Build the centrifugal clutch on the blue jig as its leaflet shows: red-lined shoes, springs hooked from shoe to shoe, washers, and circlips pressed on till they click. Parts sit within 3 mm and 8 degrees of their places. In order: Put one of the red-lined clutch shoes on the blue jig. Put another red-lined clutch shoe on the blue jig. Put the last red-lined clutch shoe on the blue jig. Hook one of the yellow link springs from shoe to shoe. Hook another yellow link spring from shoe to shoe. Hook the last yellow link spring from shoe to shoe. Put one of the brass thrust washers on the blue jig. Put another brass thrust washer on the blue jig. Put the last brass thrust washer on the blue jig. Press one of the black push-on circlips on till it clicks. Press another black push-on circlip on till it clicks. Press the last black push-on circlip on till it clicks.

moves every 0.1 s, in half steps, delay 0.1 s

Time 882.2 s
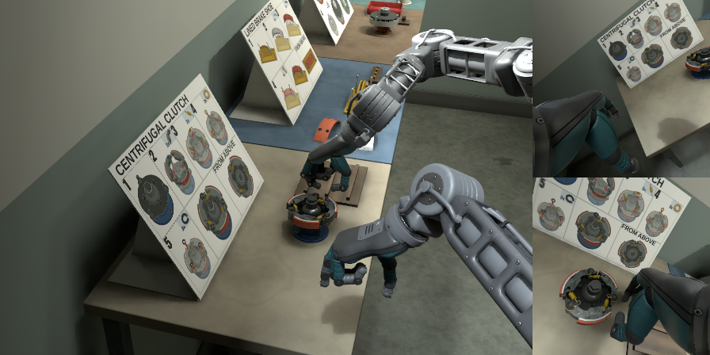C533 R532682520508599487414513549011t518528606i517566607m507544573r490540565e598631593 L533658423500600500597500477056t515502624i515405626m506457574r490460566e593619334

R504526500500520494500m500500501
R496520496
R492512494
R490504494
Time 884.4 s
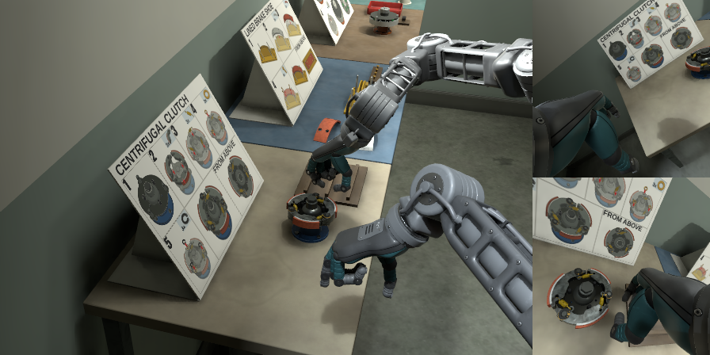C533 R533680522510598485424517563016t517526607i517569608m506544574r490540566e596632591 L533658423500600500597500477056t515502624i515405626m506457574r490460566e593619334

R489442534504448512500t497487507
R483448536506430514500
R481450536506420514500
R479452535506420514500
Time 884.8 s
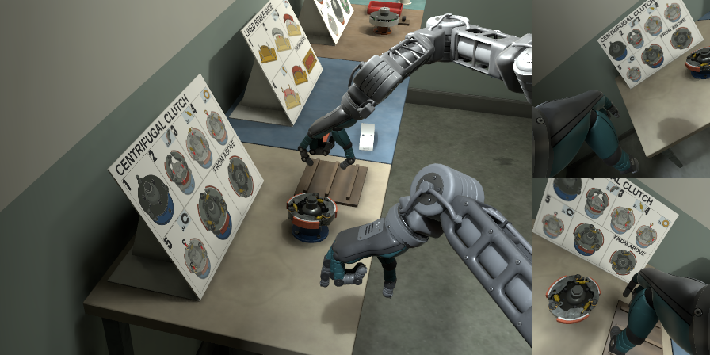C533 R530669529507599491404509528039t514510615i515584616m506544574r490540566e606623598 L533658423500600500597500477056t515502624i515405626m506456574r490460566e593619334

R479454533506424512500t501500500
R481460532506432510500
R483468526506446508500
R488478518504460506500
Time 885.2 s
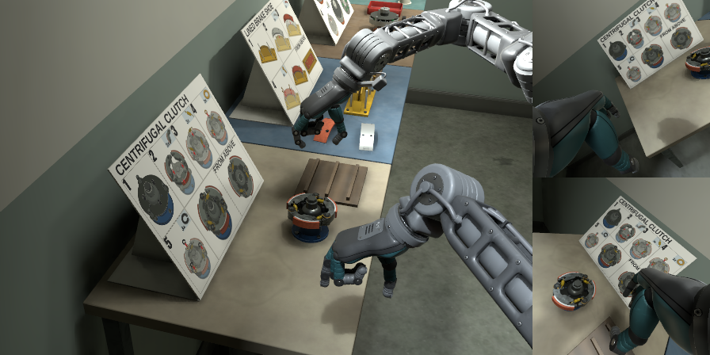C533 R526660536502600498403501477039t515510615i515584616m506544574r490540566e618614602 L533658423500600500597500477056t515502624i515405626m506457574r490460566e593619334

R494488508502478504500
hold
hold
hold
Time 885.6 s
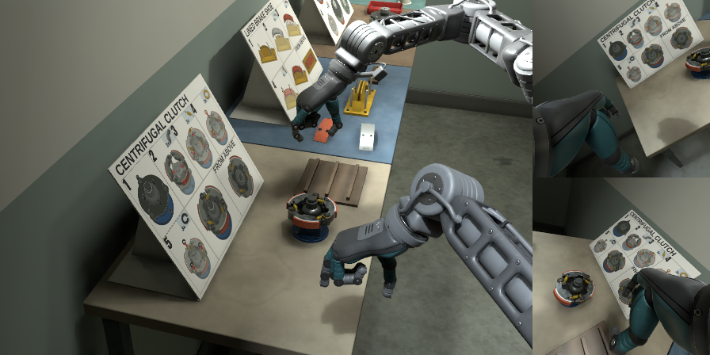C533 R525657538500600500407499464039t515510615i515584616m506544574r490540566e620613602 L533658423500600500597500477056t515502624i515405626m506457574r490460566e593619334

hold
hold
hold
hold
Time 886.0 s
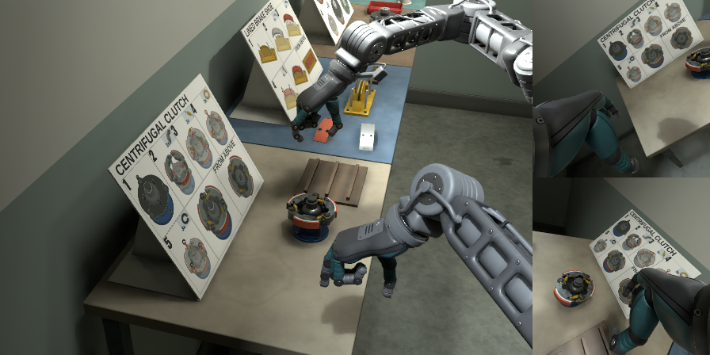C533 R525657538500600500407500464039t515510615i515584616m506544574r490540566e620613603 L533658423500600500597500477056t515502624i515405626m506457574r490460566e593619334

hold
hold
hold
hold
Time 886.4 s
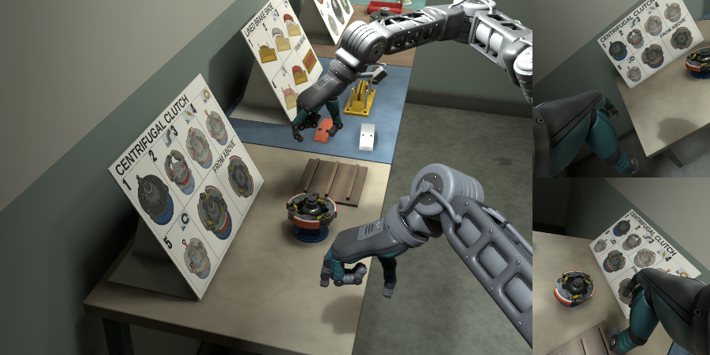C533 R525657538500600500407500464039t515510615i515584616m506544574r490540566e620613603 L533658423500600500597500477056t515502624i515405626m506457574r490460566e593619334

done
